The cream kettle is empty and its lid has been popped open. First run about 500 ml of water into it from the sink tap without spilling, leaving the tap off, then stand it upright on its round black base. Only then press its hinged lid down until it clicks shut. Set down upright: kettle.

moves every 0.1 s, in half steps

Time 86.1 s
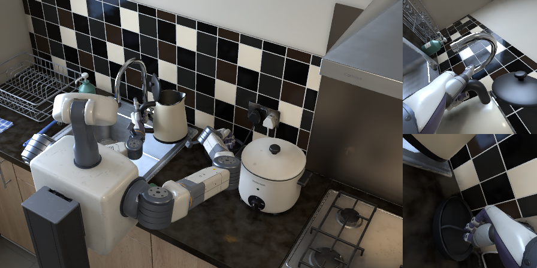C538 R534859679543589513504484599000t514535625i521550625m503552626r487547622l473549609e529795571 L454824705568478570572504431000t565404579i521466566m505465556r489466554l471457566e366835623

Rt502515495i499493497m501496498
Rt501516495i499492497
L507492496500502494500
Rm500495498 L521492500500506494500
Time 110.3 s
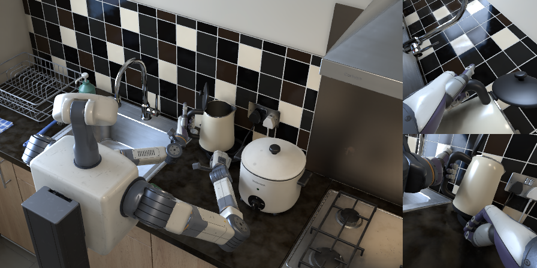C538 R521866663479581555527451583000t514541624i521551626m504550625r488551622l472552609e533829535 L507828698585476546550509414000t565404579i521466566m505465556r488466553l471458566e406830624

L500492497
Rt501504499 L503492495499500496500
L509494492
L513494491499500496500
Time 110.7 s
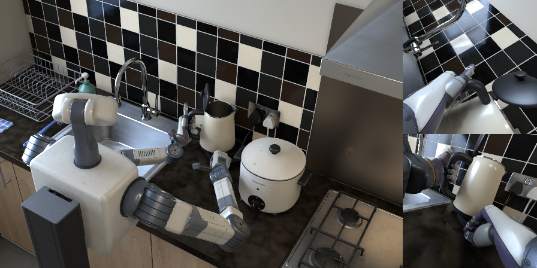C538 R521867663479581555527451583000t515541624i521551626m504550624r488551622l472552609e533829535 L508828698585476546550510414000t565404579i521466566m505465556r488466553l471458566e407830623

L515494490500500497500
L512494490
L511496491
L511496491
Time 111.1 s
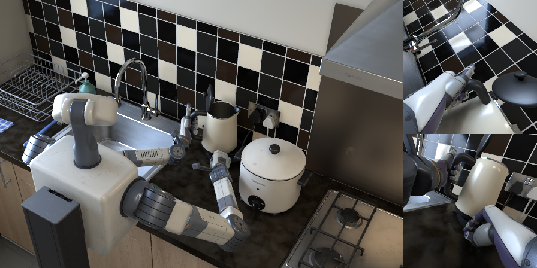C538 R521867663479581555527451583000t515541624i521551626m504550624r488551622l472552609e533829535 L510828696586477546550511414000t565404579i521466566m505465556r488466553l471458566e409830622

L511496491
L511496491
L509498489
L511498488
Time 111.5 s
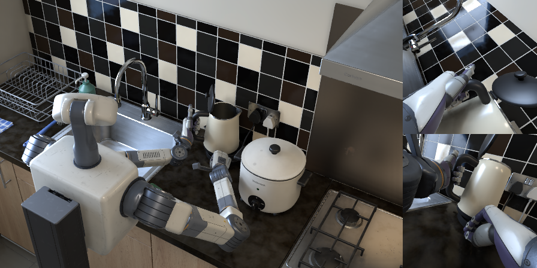C538 R521866663479581555527451583000t515541624i521551626m504550624r488551622l472552609e533829535 L512828695586477546550511414000t565404579i521466566m505465556r488466553l471458566e411829621

L511498488
L512498490
L512498490
hold
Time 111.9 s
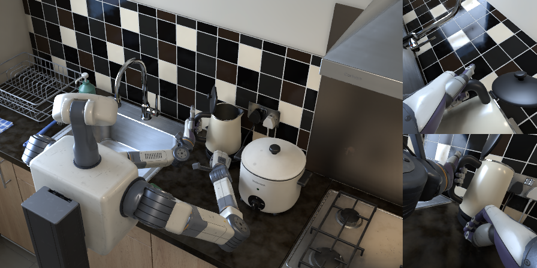C538 R521866663479581555527451583000t515541624i521551626m504550624r488551622l472552609e533829535 L515829694586477546550511414000t565404579i521466566m505465556r488466553l471457566e413829620

hold
hold
hold
L500494494
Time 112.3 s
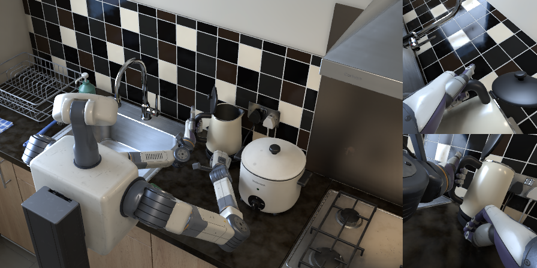C538 R521866663479581555527451583000t515541624i521551626m504550624r488551622l472552609e533829535 L515829693585477546550511414000t565404579i521466566m505465556r488466553l471457566e414829620

L502494493
L506494492496502495500
L508494491
L508494491
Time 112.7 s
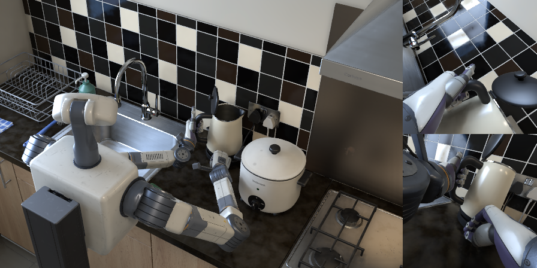C538 R521866663479581555527451583000t515541624i521551626m504550624r488551622l472552609e533829535 L516829693586477546549511414000t565405579i521466566m505465556r488466553l471457566e414829620

L508496491
L506494492
L506492492
L506494492496500495500
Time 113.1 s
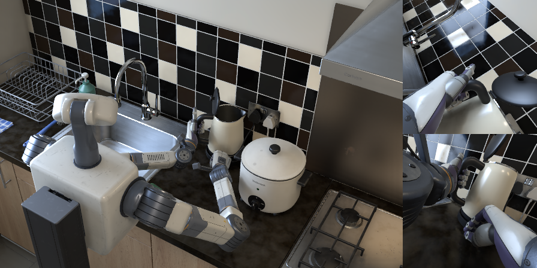C538 R521866663479581555527451583000t515541624i521551626m504550624r488551622l472552609e533829535 L517830692586477546549510414000t565405579i521466566m505465556r488466553l471457566e416829619

L508494491
hold
L503492492498500494500
hold
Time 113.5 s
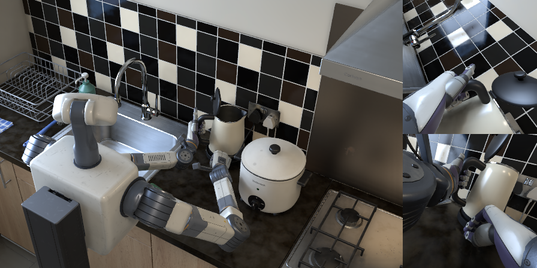C538 R521866663479581555527451583000t515541624i521551626m504550624r488551622l472552609e533829535 L518830691585477547550510414000t565405579i521466566m505465556r488466553l471457566e417829619

hold
hold
L502494496
L500496494495500494500
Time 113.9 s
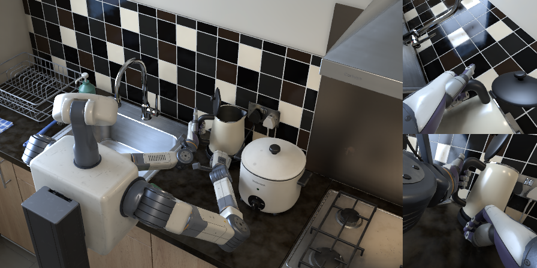C538 R521866663479581555527451583000t515541624i521551626m504550624r488551622l472552609e533829535 L518830691585477547550510414000t565405579i521466566m505465556r488466553l471457566e417829618

L502500493
L503502495493500495500
L505502496
L505506496495502497500
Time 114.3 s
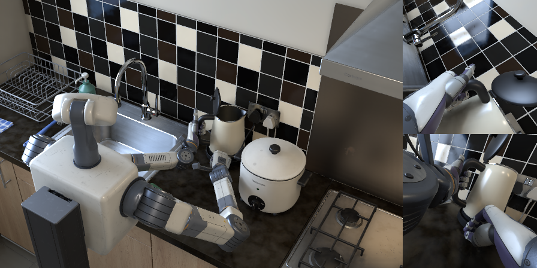C538 R521866663479581555527451583000t515541624i521551626m504550624r488551622l472552609e533829535 L518830691585478548550507414000t565405579i521466566m505465556r488466553l471457566e418829618

L505506496496502498500
L503508495
hold
L502508496
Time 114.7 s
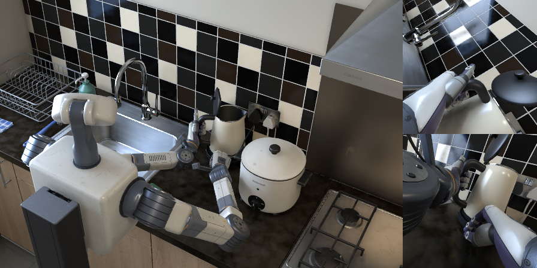C538 R521866663479581555527451583000t515541624i521551626m504551625r488551622l472552609e533829535 L519831691585479547550507413000t565404579i521466566m505465556r488466553l471457566e418829618

hold
hold
L500502494497500497500
L499498493
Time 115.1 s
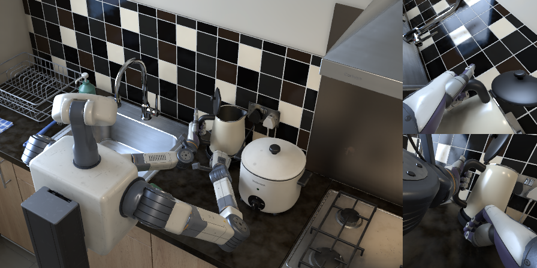C538 R521866663479581555527451583000t515541624i521551626m504551625r488551622l472552609e533829535 L519831691586479547550506413000t565405579i521466566m505465556r488466553l471457566e418829618

L496494493499500496500
L495492491
L495492491
L495492491
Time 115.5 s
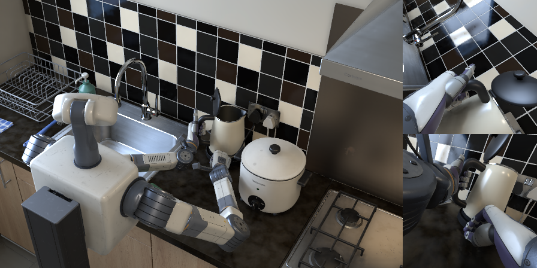C538 R521866663479581555527451583000t515541624i521551626m504550624r488551622l472552609e533829535 L518830690585478548550506414000t565405579i521466566m505465556r488466554l471457566e417830618

L496496493
L498498494
L500502494e498496504
L502504496
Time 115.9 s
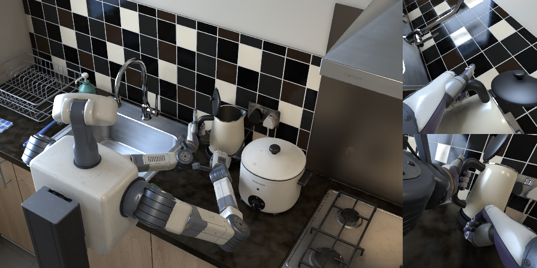C538 R521866663479581555527451583000t515541624i521551626m504550624r488551622l472552609e533829535 L518831690585478548550506414000t565405579i521466566m505465557r488466554l471457566e416830618

hold
hold
hold
L502496499499500496500
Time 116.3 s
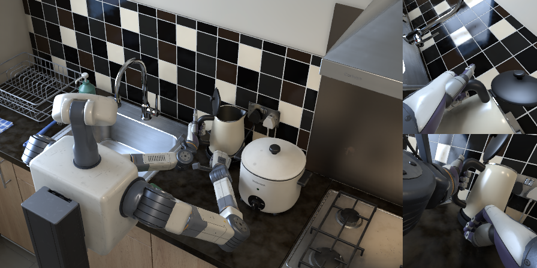C538 R521866663479581555527451583000t515541624i521551626m504550624r488551622l472552609e533829535 L518831690585478548550506414000t565405579i521466566m505465557r488466554l471457566e417829618

hold
L500496497
hold
hold
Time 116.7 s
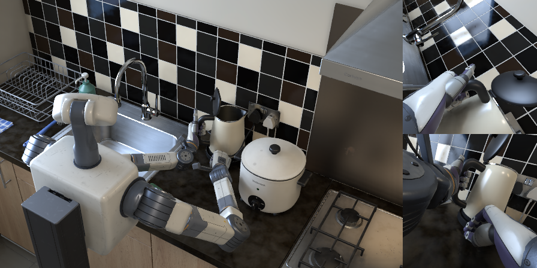C538 R521866663479581555527451583000t515541624i521551626m504550624r488551622l472552609e533829535 L518831690585478548550506414000t565405579i521466566m505465556r488466553l471457566e417829618

L500494497
L500494497499500496500
hold
hold
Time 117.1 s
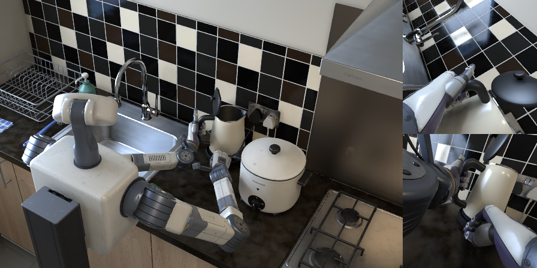C538 R521866663479581555527451583000t515541624i521551626m504550624r488551622l472552609e533829535 L518831691585478548550506414000t565405579i521466566m505465556r488466553l471457566e417829618

R491490487 L498502494501502502500m500498496r500499497
R482480473e491522471 L496506493500502503500i500496509m500498511r501498511l500498504
R474472461 L495508497i500479529m500486536r501487535l499489516
R474470454i500498499 L493508501i501460536m500458552r499460549l497478522
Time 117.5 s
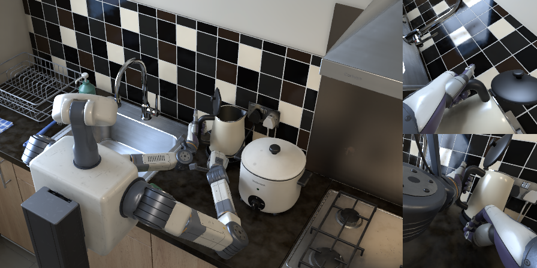C538 R517862657479581555527451583000t515541624i521551626m504551625r488551622l472552609e532832530 L518831690586479547550507413000t565404580i522455587m505460581r490461578l471452578e416830618

R476464444 L494508508498500501500i501460526m500453541r497458538
R477458433e502516435 L495508510i502472510m500466518r498471514
R477452422498500501500e498516428 L495506510i501488502r500487503l499493503
R478448416500502503500 L492504507m500495500
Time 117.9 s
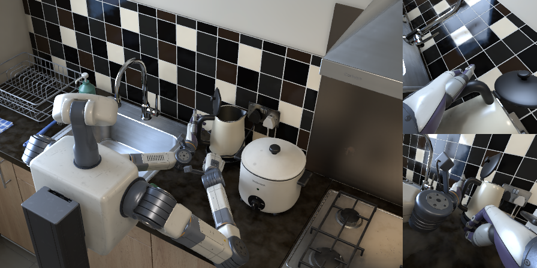C538 R513854643479581555528451583000t515542624i522552626m504551625r488551622l472552609e532835518 L517832692586480547549507413000t565404580i523420604m505419611r487423605l468433590e415830619

R483442417500504506500 L482502500501500502500i500499500
R493436419498506510500 L470502496
R505426420495508515500 L461496491498500501500
R512420419493512519500t500502499m500501500r500501500l500501500 L457484487496500501500
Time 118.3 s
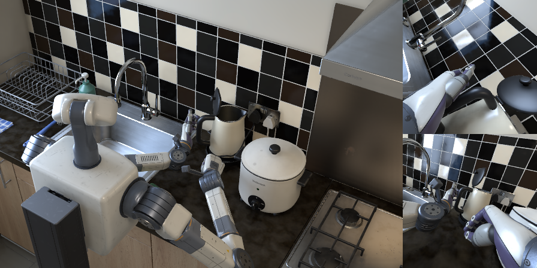C538 R512842629477580555534454582000t515542624i522552626m504551625r488551622l472552609e535833504 L512832691586481547549507413000t565404580i523419604m505416611r487422606l468432591e409833619

R519416421493514522500t500489503i500511503m499513504r499513503l497511502 L456466483495500504500
R523412422491516523500t500464503i503536503m499535504r499533504l496532501 L460450481494502508500e438514511
R530410424492516525500t500450500i500546500m500546502r499546501l499543496 L478428487489506515500e451496523
R534412429492516525500t501458497i499540496m501540497r501541497l502534493 L498410494484510522500e470476536
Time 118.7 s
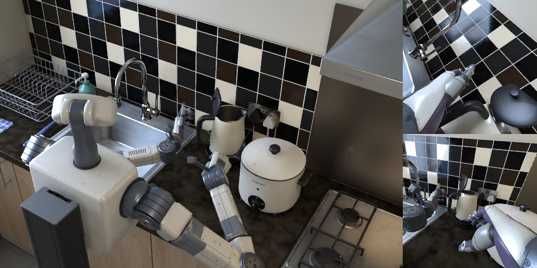C538 R516825613471579554549464579058t514511627i523584629m503583629r486582626l468583611e542824492 L505823688587489547548505412000t565404580i523419604m505416611r487422606l468432591e397835622

R545412432491516526500i498522495l503518494 L516392497481514524500e491456548
R553414439490516525500r501510497l503509495 L524392495481516527500e509442553
R564412445491518523500m500503499l501506497 L536400493486514523500e526438546
R569414451493516522500l501504498e520408446 L545414488490510516500e543442534
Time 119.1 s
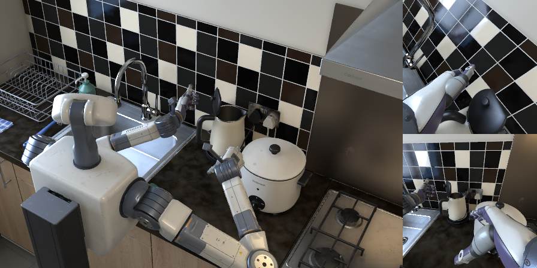C538 R527805599463576553565480573096t516488623i521605624m504606626r488606622l472604602e549806481 L510801686592510538538501407000t565404580i523419604m505416611r487422606l468432591e398825631

R574414454494516524500 L556428486494506508500
R574418457494516524500 L561440485
R568422460493514522500e501444470 L563454488498500501500
R559430465493512519500 L560468493
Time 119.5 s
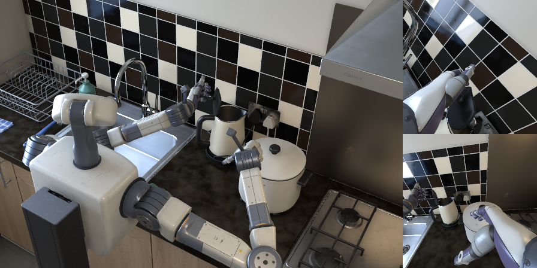C538 R541789590457572554574495567096t516488623i521605624m504606625r488607622l472604602e550790472 L522789683592514536536500407000t565404580i523419604m505416611r487422606l468432591e410816633

R546446474496510514500 L560482499
R531464481498508510500 L558490500
R516484491 L558496500
L558502500e547464491
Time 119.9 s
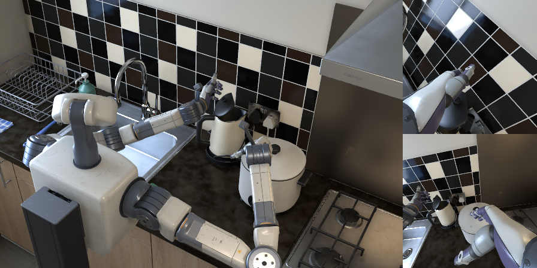C538 R546782587455570555577500563096t516488623i521605624m504606625r488607622l472604602e550789471 L533788683592514536536500407000t565404580i523419604m505416611r487422606l468432591e422811630

L558510503e543456495
L554518504e540454494
L551528504e539460487
L548532504e539462484
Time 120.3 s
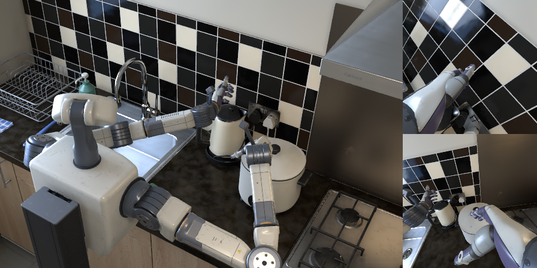C538 R546782587455571555577500563096t516488623i521605624m504606625r488607622l472604602e550788471 L545792684592513536536500407000t565404580i523419604m505416611r487422606l468432591e430802628

L541530504e537466484
L532524504e531470484
L518514503
L506506500
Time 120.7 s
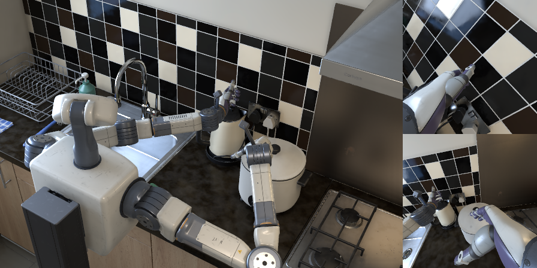C538 R547782587455571555577500563096t516488623i521605624m504606625r488607622l472604602e550788471 L551796684592513536536500407000t565404580i523419604m505416611r487422606l468432591e437796625

hold
hold
hold
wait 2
R503502500 L503502503
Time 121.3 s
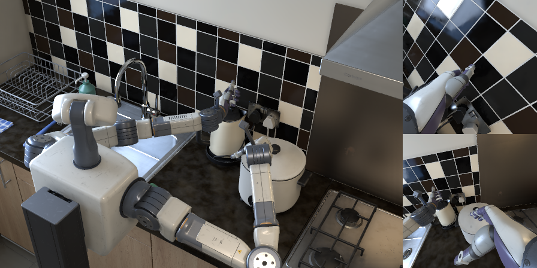C538 R546782587455571555577500563096t516488623i521605624m504606625r488607622l472604602e550788471 L551796684592514536537500407000t565404580i523419604m505416611r487422606l468432591e437796625

hold
hold
L501500502
hold
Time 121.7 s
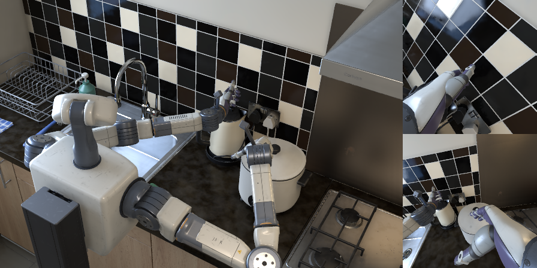C538 R547783587455571555577500563096t516488623i521605624m504606625r488607622l472604602e550789471 L551796685592514536537500407000t565404580i523419604m505416611r487422606l468432591e437796624

L500500500
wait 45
L500502500
L500506500
L500512500e500494503
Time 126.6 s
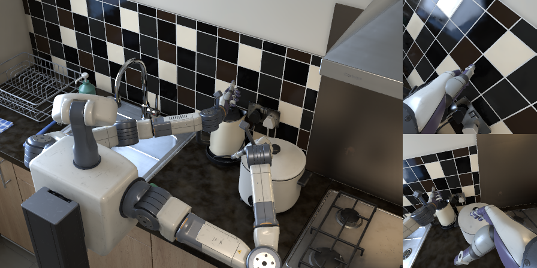C538 R547782587455571555577500563096t516488623i521605624m504606625r488607622l472604602e550789471 L551797685592514536537500407000t565404580i523419604m505416611r487422606l468432591e437796624

L502514499e500492503
L500512500e500494503
L500514500
L500516503
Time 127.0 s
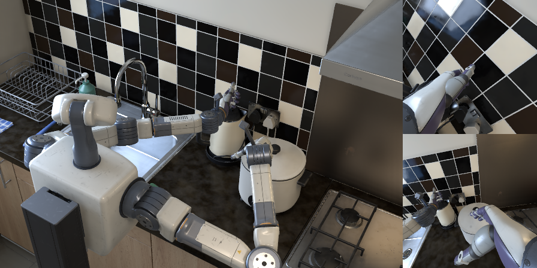C538 R547782587455571555577500563096t516488623i521605624m504606625r488607622l472604602e550789471 L551799685592513536537501407000t565404580i523419604m505416611r487422606l470432591e437795625

L501500502
Ll497500500
Ll496500500
hold
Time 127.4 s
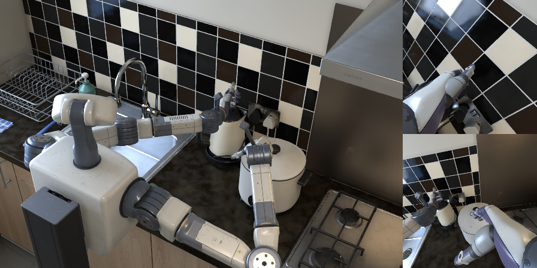C538 R547783587455571555577500563096t516488623i521605624m504606625r488607622l472604602e550789471 L551798685592514536537500407000t565404580i523419604m505416611r487422606l470432591e437795625

hold
Ll497500500
hold
hold
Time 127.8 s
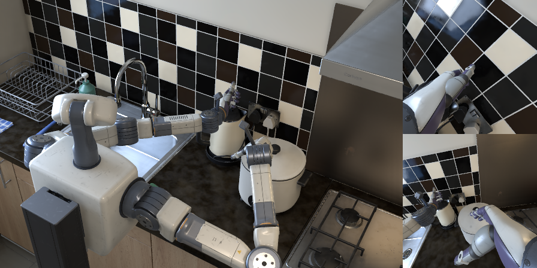C538 R547782587455571555577500563096t516488623i521605624m504606625r488607622l472604602e550789471 L551798685592514536536501407000t565404580i523419604m505416611r487422606l469432591e437795625

Ll497500500
hold
hold
Ll496500500
L498504501
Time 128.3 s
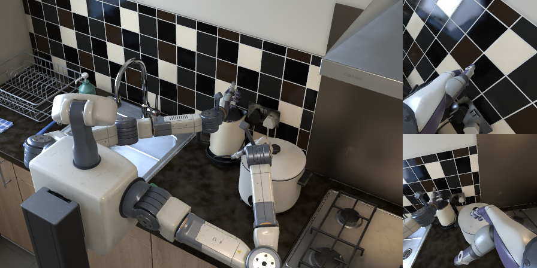C538 R547782587455571555577500563096t516488623i521605624m504606625r488607622l472604602e550789471 L551798685592514536536501407000t565404580i523419604m505416611r487422606l468431591e437795625

L496488501
L492470499
L485450495
L474438488l501500500e475514517
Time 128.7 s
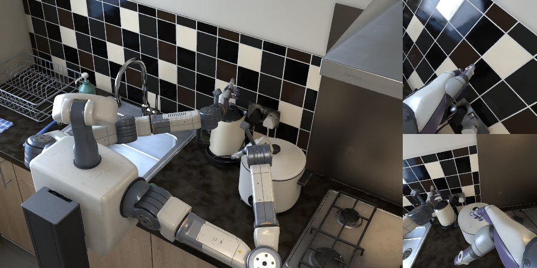C538 R547783587455571555577500563096t516488623i521605624m504606625r488607622l472604602e550789471 L550793684592514536537500407000t565404580i523419604m505416611r487422606l465431591e435794627

L450442479l503500500e456536522
L427452473e438554527
L409462468l502500500e432562525
L402468466e431564518
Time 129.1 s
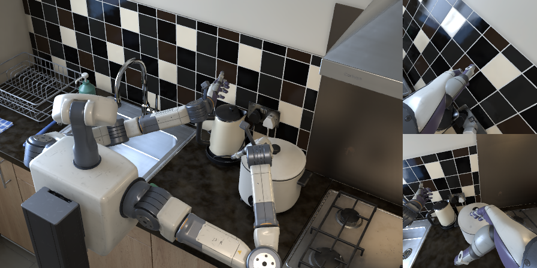C538 R547783587455570555577500563096t516488623i521605624m504606625r488607622l472604602e550789471 L537783679592514536537500407000t565404580i523419604m505416611r487422606l468431591e425803632

L406470465e437556510
L412474465e448554500
L434480472e462542496
L455488481e476530494
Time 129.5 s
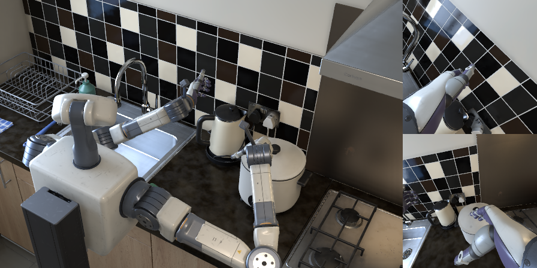C538 R547782587455571555577500563096t516488623i521605624m504606625r488607622l472604602e550789471 L520778673592514536537500407000t565404580i523419604m505416611r487422606l468431591e414814633

L478494490
hold
hold
hold
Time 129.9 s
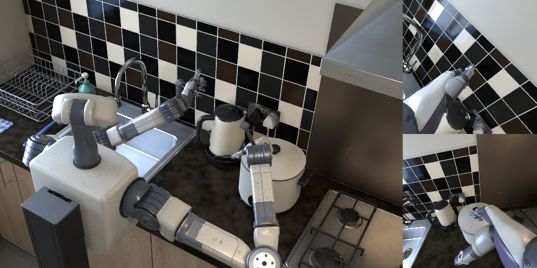C538 R547782587455571555577500563096t516488623i521605624m504606625r488607622l472604602e550789471 L516776672592514536537500407000t565404580i523419604m505416611r487422606l468431591e412816632

L500500500
hold
hold
hold
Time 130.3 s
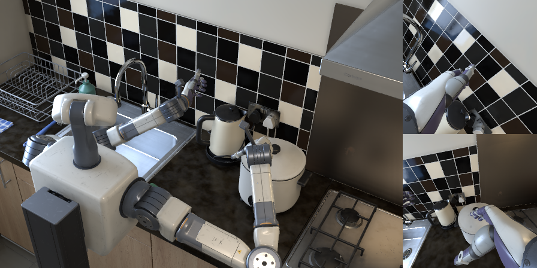C538 R547782587455571555577500563096t516488623i521605624m504606625r488607622l472604602e550789471 L516776671592514536537500407000t565404580i523419604m505416611r487422606l468431591e412816632

hold
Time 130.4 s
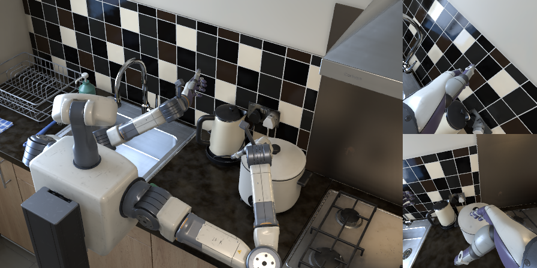C538 R547782587455571555577500563096t516488623i521605624m504606625r488607622l472604602e550789471 L516776672592514536537500407000t565404580i523419604m505416611r487422606l468431591e412816632

hold
hold
hold
hold
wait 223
done
